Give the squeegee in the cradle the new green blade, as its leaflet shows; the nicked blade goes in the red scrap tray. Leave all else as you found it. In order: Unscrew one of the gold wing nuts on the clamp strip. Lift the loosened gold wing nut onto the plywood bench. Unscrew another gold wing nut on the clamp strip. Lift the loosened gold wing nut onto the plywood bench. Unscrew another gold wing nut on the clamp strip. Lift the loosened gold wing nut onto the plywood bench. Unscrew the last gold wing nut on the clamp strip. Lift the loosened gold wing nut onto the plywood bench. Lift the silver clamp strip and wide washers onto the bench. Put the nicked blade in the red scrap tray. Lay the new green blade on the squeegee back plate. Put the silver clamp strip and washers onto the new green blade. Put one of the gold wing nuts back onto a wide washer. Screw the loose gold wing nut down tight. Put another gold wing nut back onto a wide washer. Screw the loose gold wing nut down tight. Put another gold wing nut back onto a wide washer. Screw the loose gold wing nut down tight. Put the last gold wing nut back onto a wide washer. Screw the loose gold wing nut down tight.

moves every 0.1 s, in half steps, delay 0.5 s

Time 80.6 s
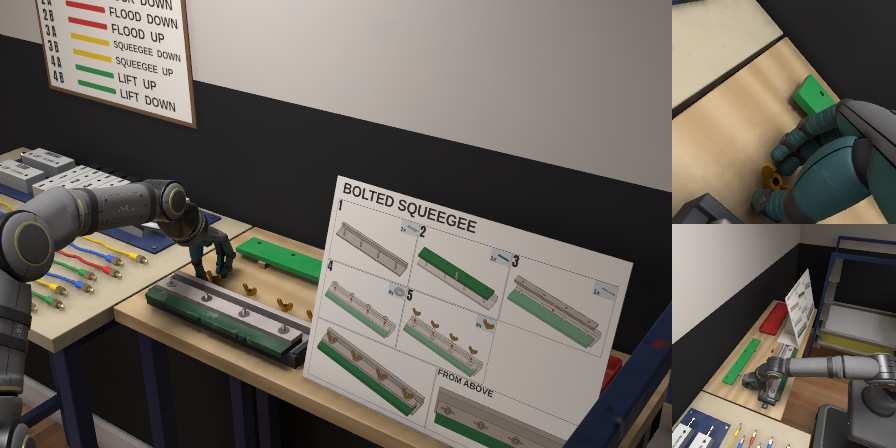C527 R443693585500600500560500580025t513521604i518560606m503558605e396630493

R501486498
R501470498
R503456500
R503452500
R503466500
Ri500501500
hold
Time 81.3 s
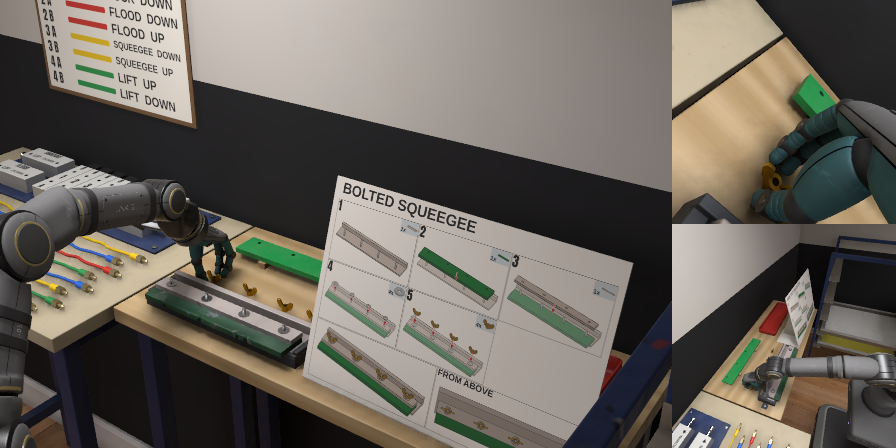C527 R443693585500600500560500580024t513521604i518557606m503558605e396630493

hold
hold
Rt500497501i500504501m500497498
Rt499487502i498515502m501486488
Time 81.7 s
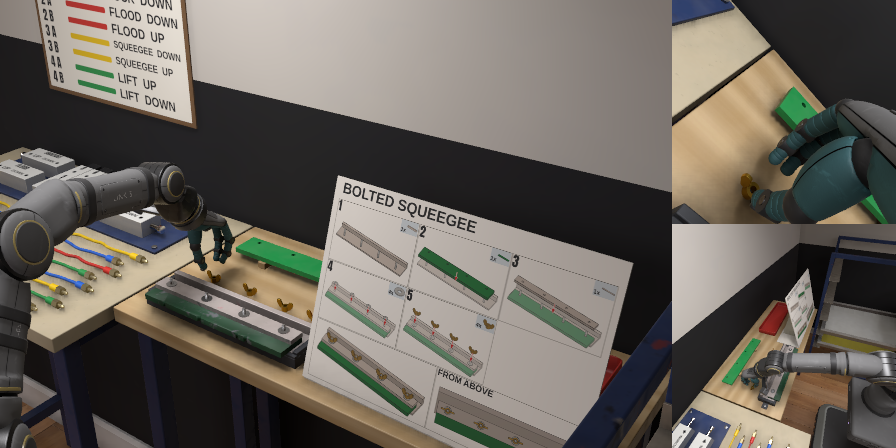C527 R443685585500600500560500580024t513521604i518557606m503558605e397628492

Rt500477501i497525500m501480474
Rt500473498i496525497m501484465
Rt501480497i497516496m501493471
Rt500489497m501498486
Rm500499494
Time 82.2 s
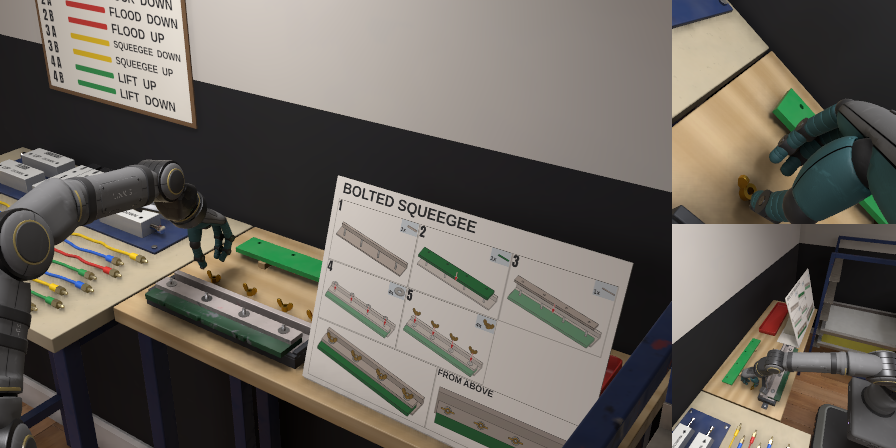C527 R443685585500600500560500580028t513517606i517563607m504553602e397628492

Rt500496499m500500497
Rt499500500i500499500
R501486496t500506499i500494498
R503470490t500511494i500489490
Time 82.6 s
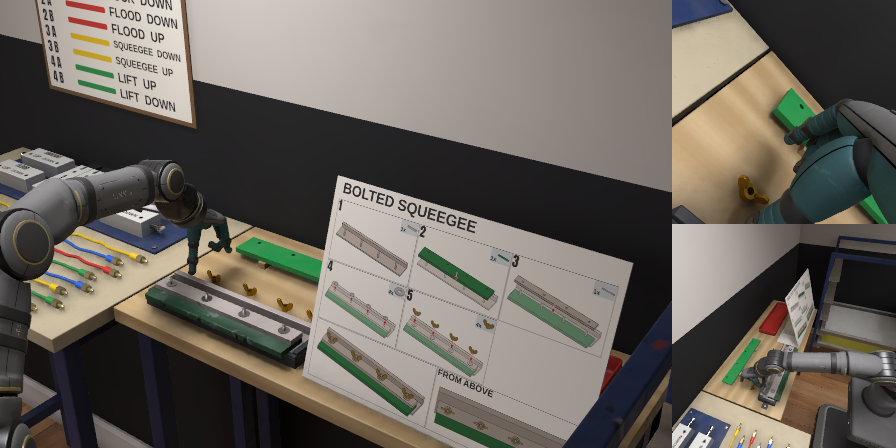C527 R443685585500600500560500580055t513493604i514585605m505537567e397628492

R508468476t500513489
R514478461t500511487i500491487
R517492446501500498500t500511491i500491493
R518498441t500505498i499500500
R516500440t500504499i500496498m500500498
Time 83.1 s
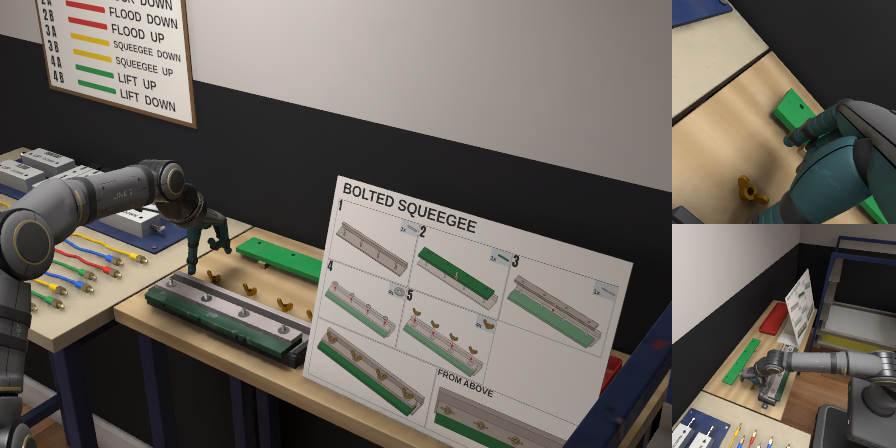C527 R443684585500600500560500580053t513494604i513582606m505537563e397628491

R518500441502500501500t500504499i500496499m500500499
R518500441i500498498
R518500441500500500500i500497500m500500501
R518498441501500498500t500503499i500496499m500500499
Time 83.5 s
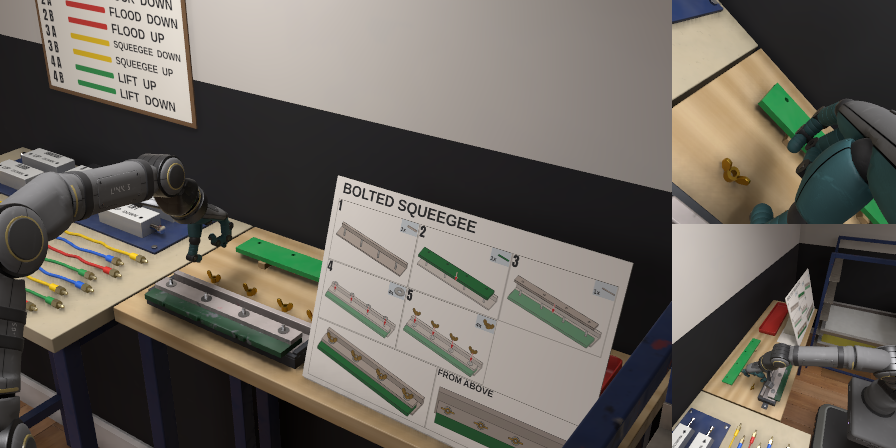C527 R445680579501600500560499580030t513510592i513567592m505537563e396623486

R518498441t500497500i500499500m500499500
R518502441t500499500i500499500m500500501
R517508443500500500500t501503499i501495499m500500499
R516518447t501502500i500500501m500500501
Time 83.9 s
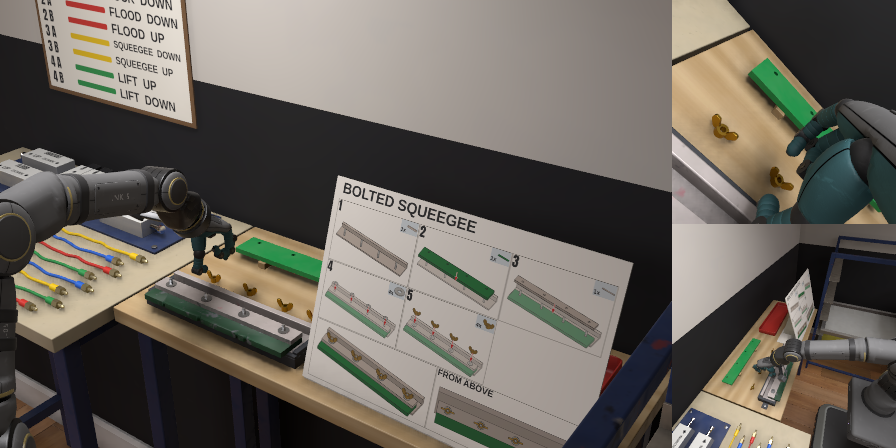C527 R447680568501600502560498580023t513515591i513564591m505537562e397617477

R515528452t501500500i500501500
R512536467t500499500m500500501
R509540481
R505532494
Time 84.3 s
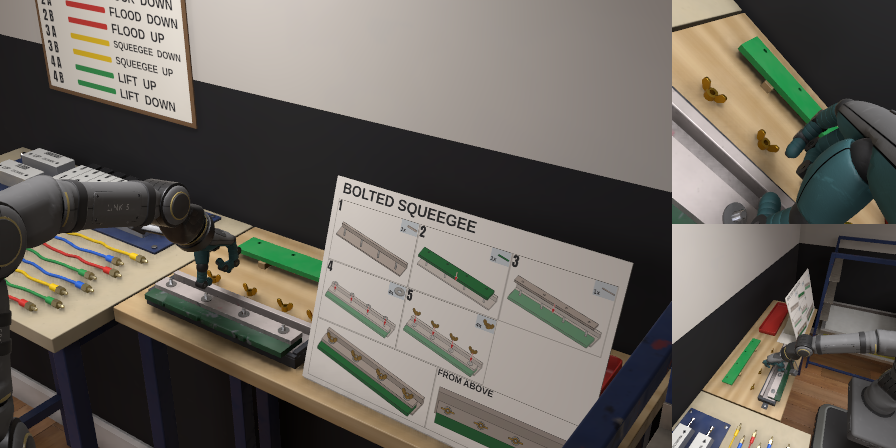C527 R450680557501600503560497580022t513515591i514562591m505536562e398613468

hold
hold
Rt500501501i500500501
Rt500505501i500496501
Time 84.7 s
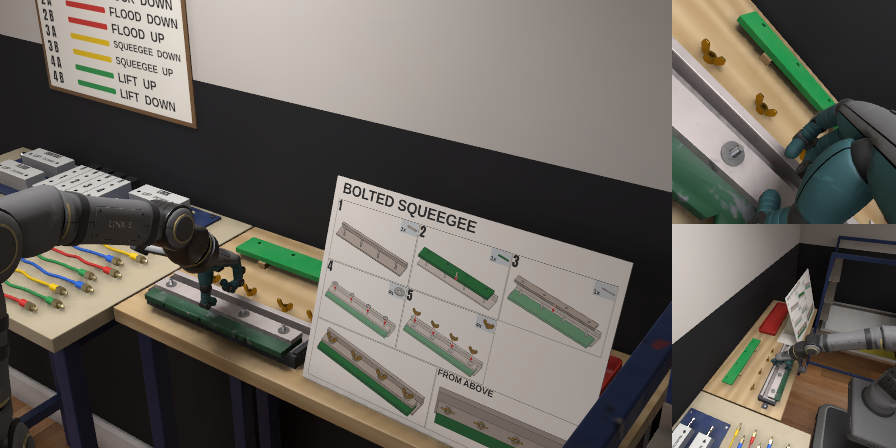C527 R453685549502600503560497580020t514517590i514561591m505536563e399612463

Rt500505500
Ri500495500
Rt500502500i500495500
Rt500498500i501495500
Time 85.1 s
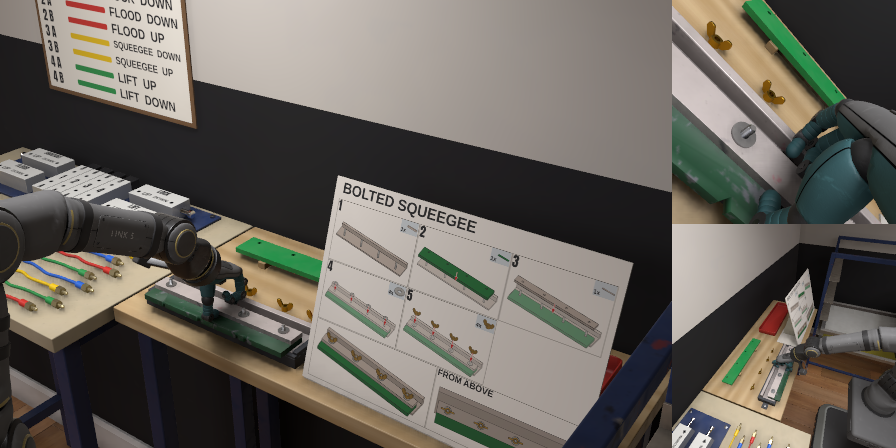C527 R453688548502600503560497580020t514517590i514561591m505536563e399612464

Rt500501499i500497499
R500504500t500507498i501494497m500500498
Rt501512496i502490495m500500497
Rt501512496i502489495
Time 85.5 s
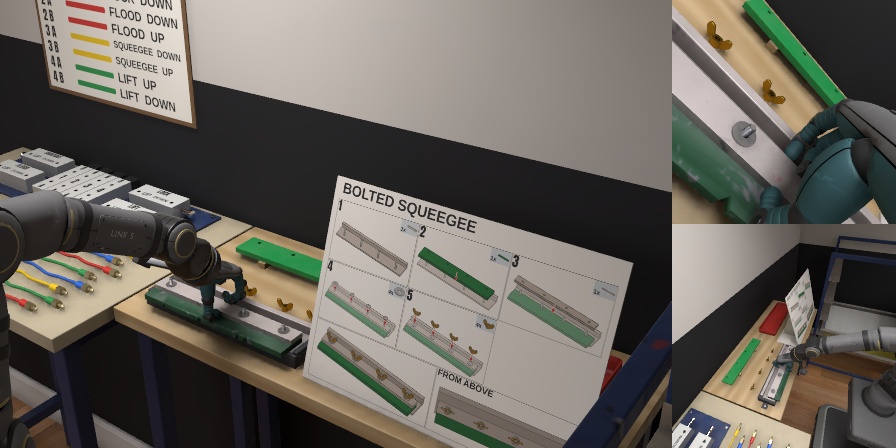C527 R453688548502600503560497580015t514520591i514558592m505536563e399612464

Rt501513496i502488495m500500497
hold
Rm500500497
hold
hold
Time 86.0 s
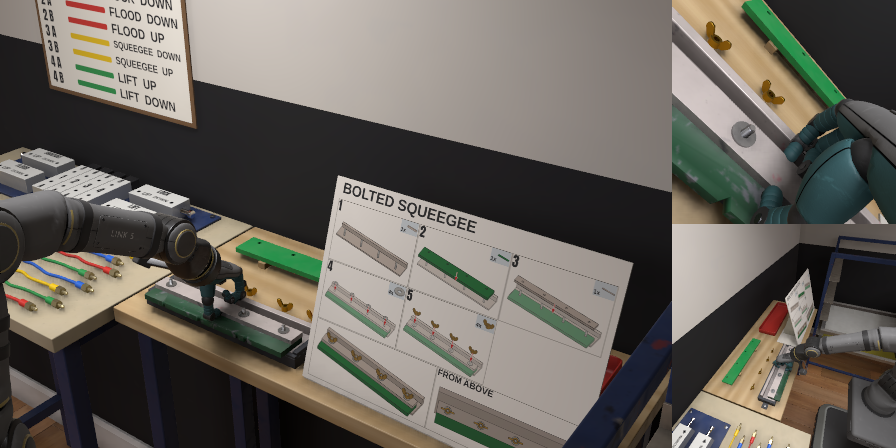C527 R453688548502600503560496580014t514520590i514556591m505537560e399612464

R502502501m500500497
R502500501
R502496501
R500492500m500501498
R500488500
R500486500
R502488501
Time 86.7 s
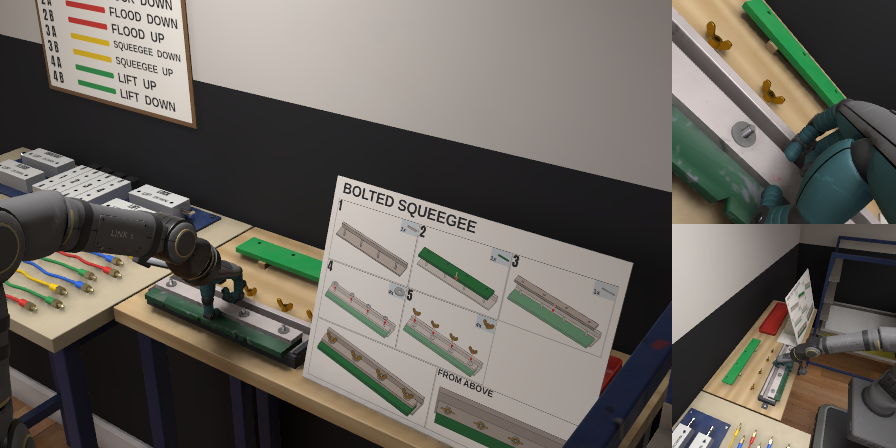C527 R453688548502600503560497580014t514520591i514556592m505537555e399612464

hold
hold
hold
R501496498
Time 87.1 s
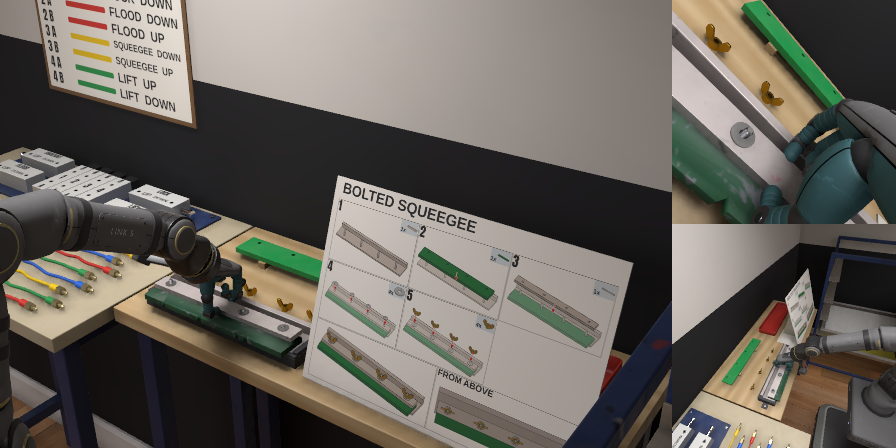C527 R453687548502600503560497580014t514520591i514556592m505538553e399612463

R501494498
R500490497
R500488500
R500486500
R503486500
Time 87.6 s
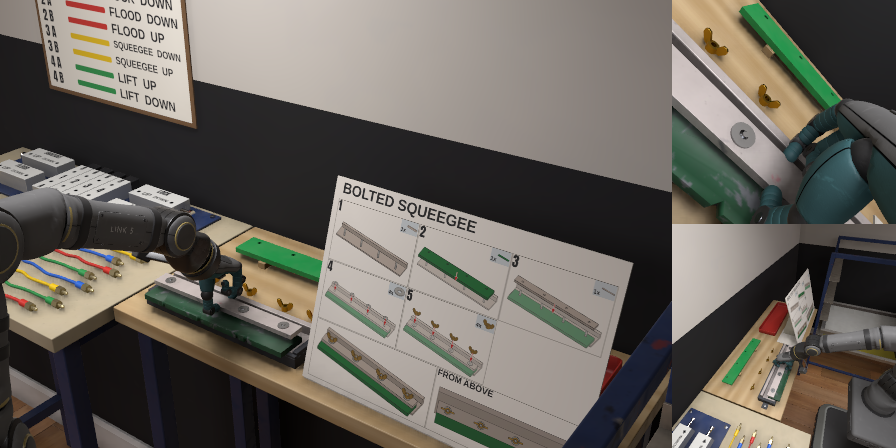C527 R453686548502600503560497580014t514520591i514556592m505538553e399612463

R501486498
R501484498t502513494
R500482500
R502482501
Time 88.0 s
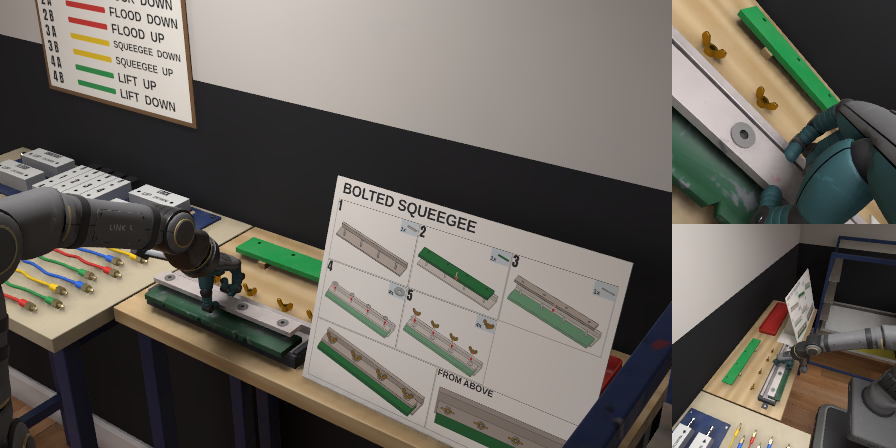C527 R453685548502600503560497580014t514520591i514556592m505538553e399611462

hold
hold
R501498498
hold
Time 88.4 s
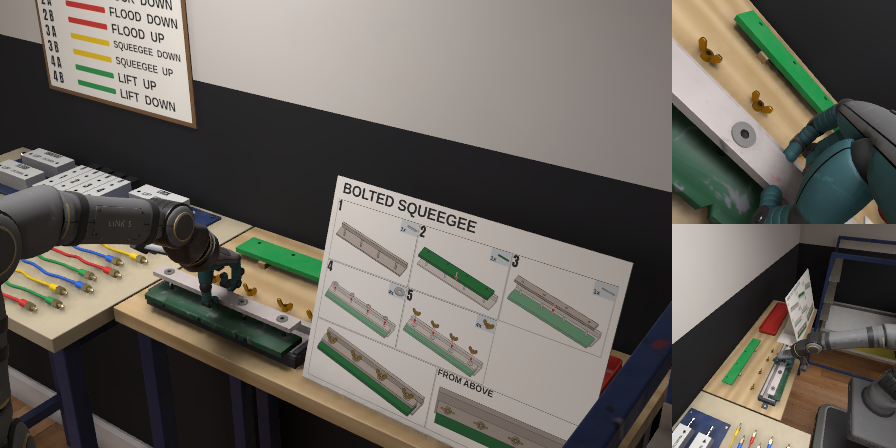C527 R453682548502600503560497580014t514521591i514556592m505538553e399611461

hold
R512498514
R522498531e494512545
R540498551500498500500
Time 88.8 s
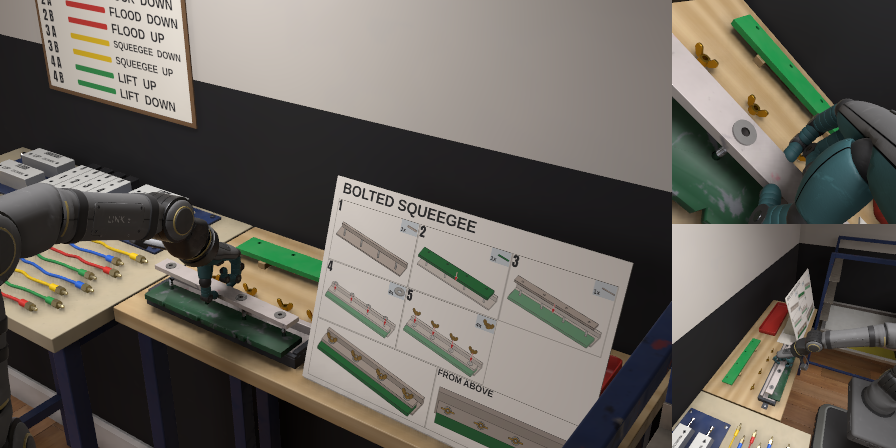C527 R453680548502600503560497580014t515521591i514556592m505538553e399611460

R547498564
R559500575499498502500
R562506582497496500500
R558526577499496502500
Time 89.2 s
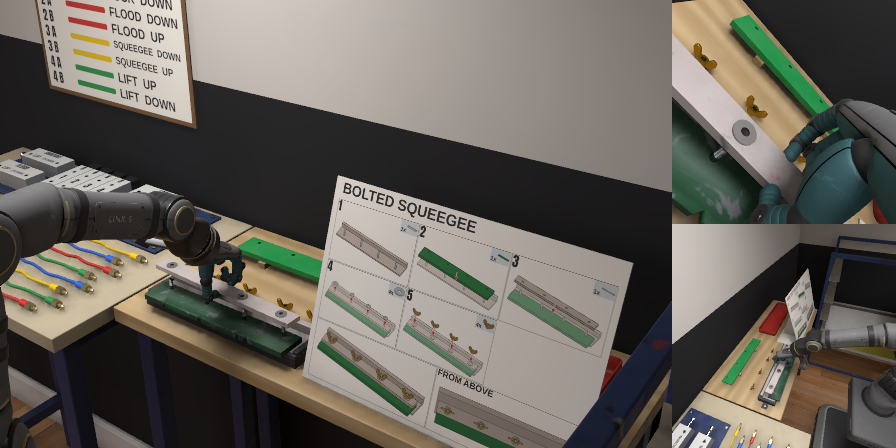C527 R454680549501600503560497580014t515521591i514556592m505538553e399611461

R549548565
R534564545500498500500
R522568528500498500500
R511558513
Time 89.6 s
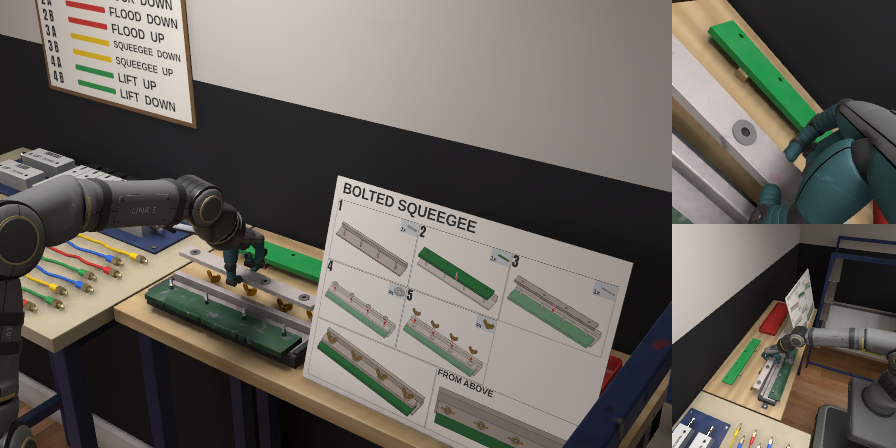C527 R463680561501600501559498581014t515521591i514556592m505538553e401616475

R505542504t500510496i502490496
R501522498500500500500t500503499i501497499
Rt500499500i500501500
Rt500498500
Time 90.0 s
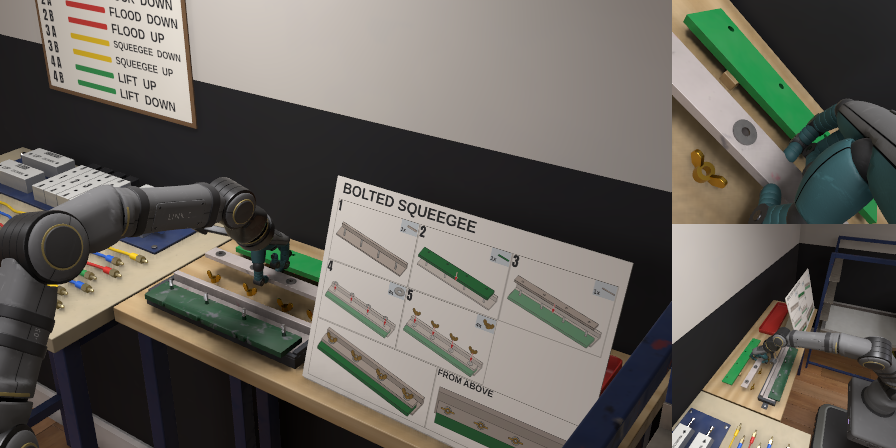C527 R471689572500600500557500582014t515521591i514556592m505538553e409627488

Rt499497500i499502500
Rt499497500i499502500
Rt499496500i499504500
Rt500498500i499505500
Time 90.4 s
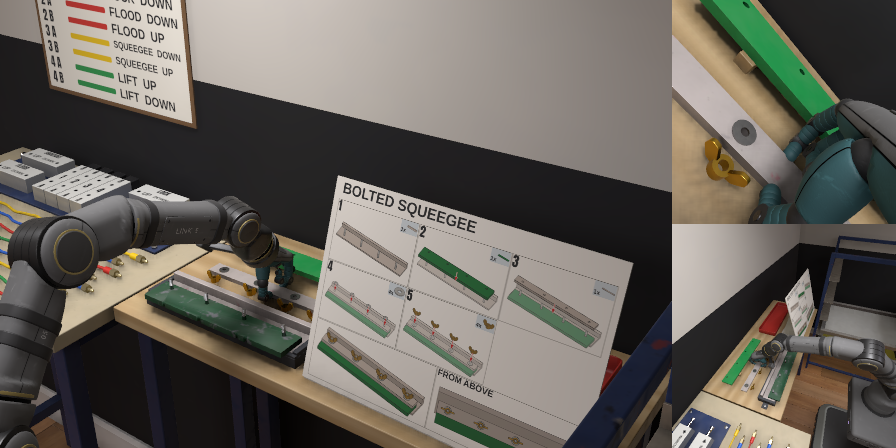C527 R472696573500600500557500582014t515521591i515557592m505538553e411630491

hold
hold
hold
hold
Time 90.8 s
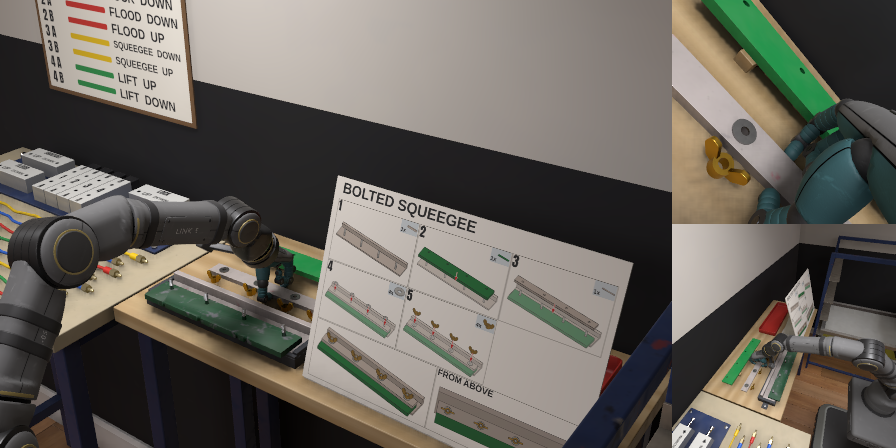C527 R472697573500600500557500582018t514517591i514559592m505538553e411630491

R502486501i500501501
R500468497500502500500
R492448487m500499502
R481438471500504500500t500501500i500499500m500500505
R470436456500504500500i500499499m500500505
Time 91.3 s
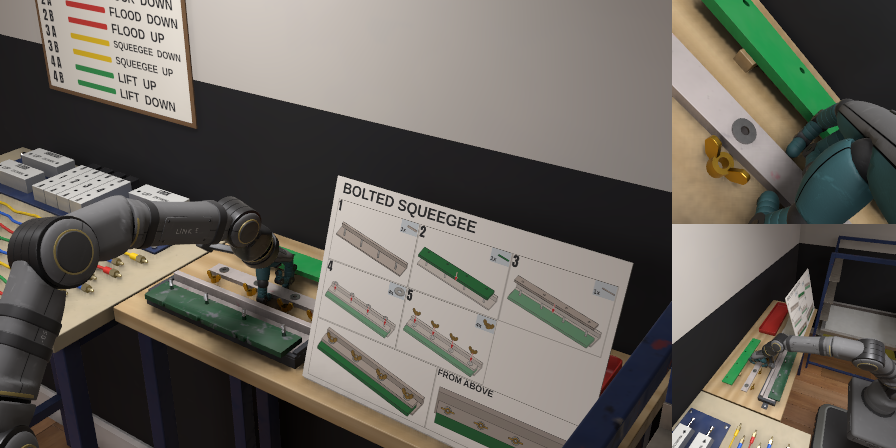C527 R472697573500600500557500582022t514516591i514563591m505538553e411630491

R463440446500504500500t499501499i500499499m500500505
R464450447m500500505
R470462456499502502500m500499504
R483478473
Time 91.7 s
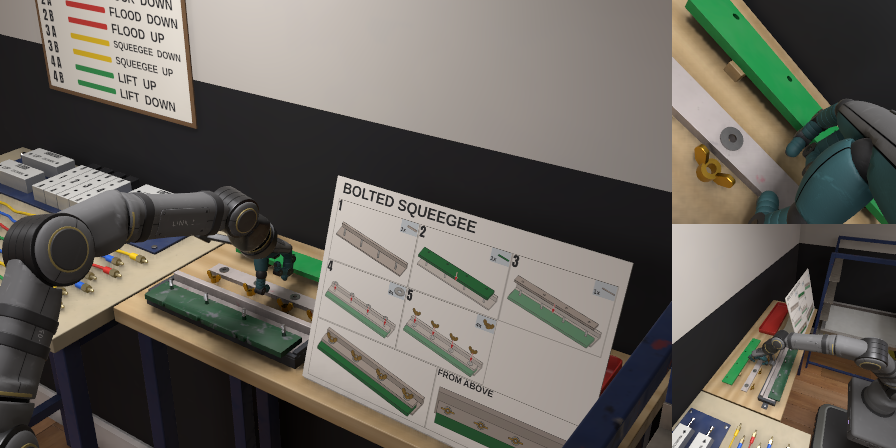C527 R471690572500600500557500582022t514516591i513564592m505537554e410629490

R492490487m500500501
hold
hold
hold
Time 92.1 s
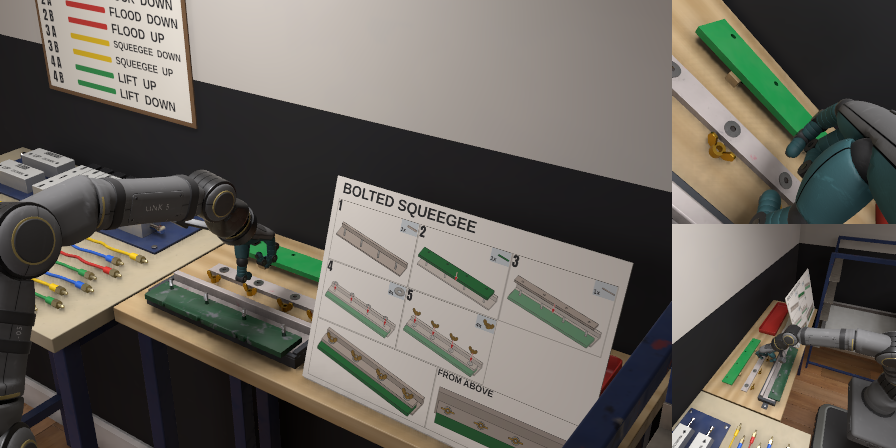C527 R464680563501600501559499581020t514517590i514563591m505537561e404620480

Rt500499501i500501502m500500501
Rt501496507i500506508m500501510
Rt501486513i501516513m499512529
Rt501478512i502521510m498531539
Rt501477506i504516505m499548531
Rt498486501m500537516
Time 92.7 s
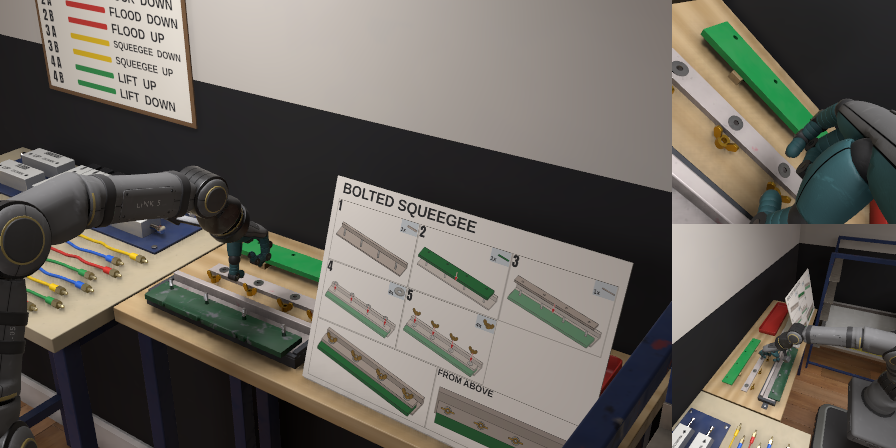C527 R463678560500600500560500580020t513517590i514563591m505537562e402617477

Rt498493499i503504499m500523502
Rm500511499
Rm500507499
R496498492t500506501i500492501m500494500
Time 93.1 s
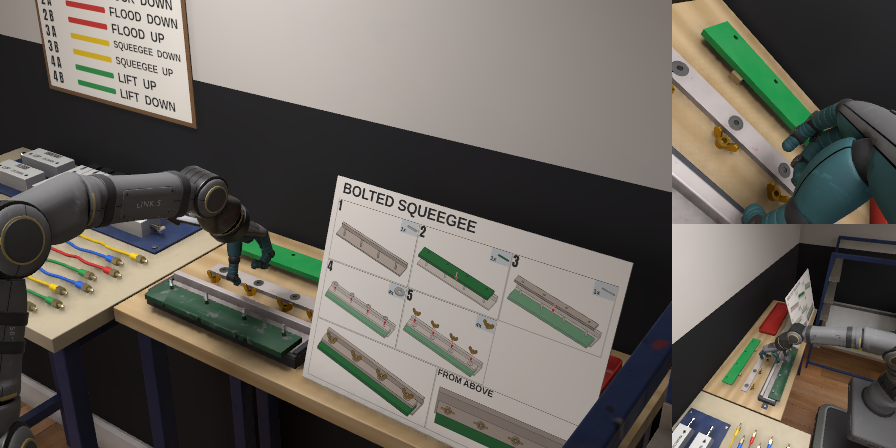C527 R463678560500600500560500580046t515504603i514579604m504546591e402617477

R485498479t500511501i500486501m500488500
R476498465t500513501i500486501m500488500
R468498455t500511500i500494500m500495500
R466500451t500505500i500497500m500495500
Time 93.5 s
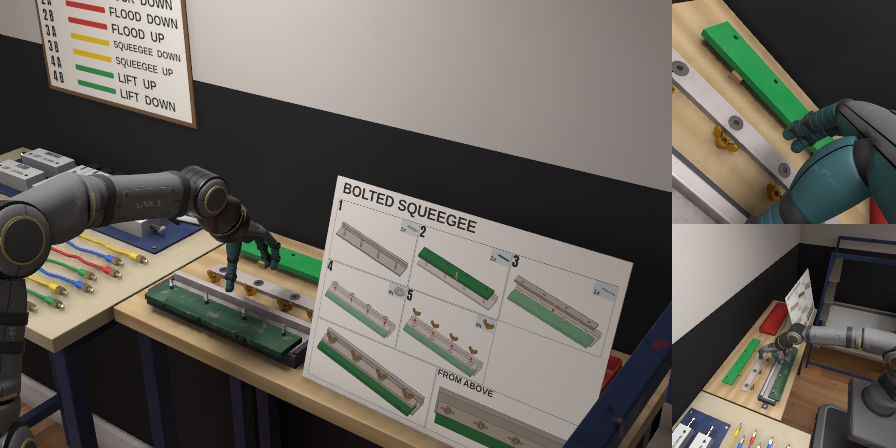C527 R463678560500600500560500580081t513489603i518588604m504586605e402617477

R464500451i500498500m500499500
R467510454t500508500i500494500m500496500
R471526462t500503500i500498500m500499500
R482540474t499500500i500501500m500498500
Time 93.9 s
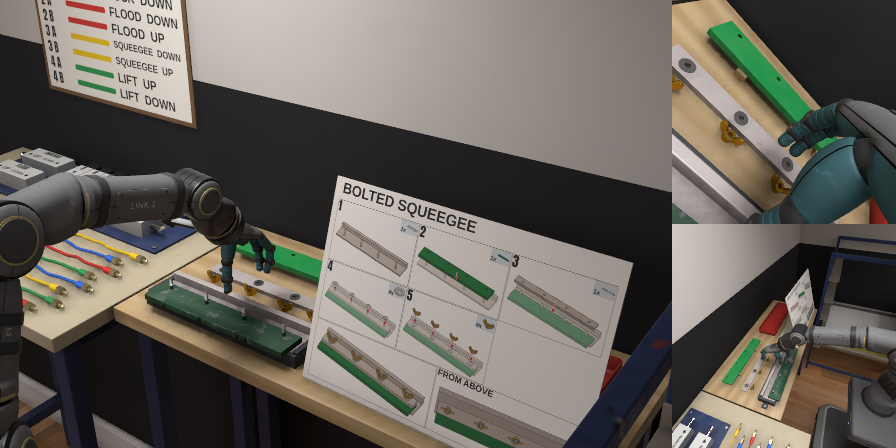C527 R460678557500600500560500580065t513499605i518576605m504578605e401615473

R492542487
R498534496t499500500i499500500m500498500
R501520498t500501500i500499500m500498500
R500510500t500502500
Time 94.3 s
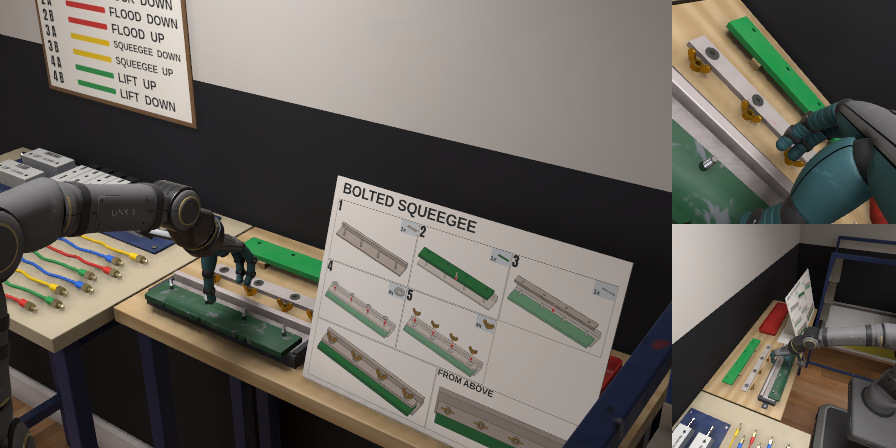C527 R454679548500600500560500580055t513505605i518572605m504574605e399611462

R500508500
R502510501
hold
hold
